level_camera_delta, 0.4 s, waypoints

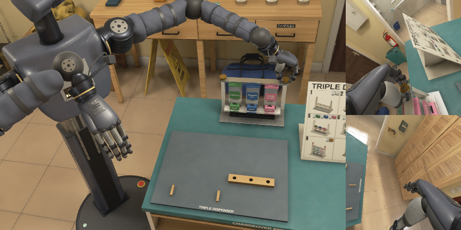R -235 678 624, 0 100 0, 64 0 -77, 96, tips 15 -12 123, 21 106 124, 4 106 125, -13 107 122, -28 104 102. L 333 912 1083, 0 100 1, -100 0 -6, 20, tips 16 -30 124, 24 -64 125, 6 -65 125, -10 -41 57, -22 -41 51. Base. Camera 1123, -8 70 71, 99 12 0

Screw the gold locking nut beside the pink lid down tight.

R500499500500500500500 L500500501499573500485t499490497i499504499m500505498r500498499l501501501 B500500500
